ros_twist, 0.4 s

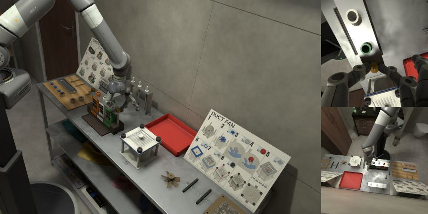R 306 -458 169, 0 1 -100, 48 -88 0, 16, tips 0 -21 175, 30 98 175, 0 19 177, -30 100 175. Base. Camera -779 -708 978, 82 2 -57, 11 -99 13

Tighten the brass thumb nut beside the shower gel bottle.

twist: {linear: {x: -0.003, y: -0.001, z: -0.001}, angular: {x: 0.00, y: 0.01, z: -0.93}}
gripper: {position: 0.001}
thumb: {thumb_x: 0.000, thumb_y: -0.004, thumb_z: 0.002}
index: {index_x: 0.000, index_y: -0.008, index_z: 0.005}
middle: {middle_x: 0.000, middle_y: 0.005, middle_z: 0.006}
ring: {ring_x: 0.000, ring_y: 0.000, ring_z: 0.000}
cmd_vel: {linear: {x: 0.000, y: 0.000}, angular: {z: 0.000}}
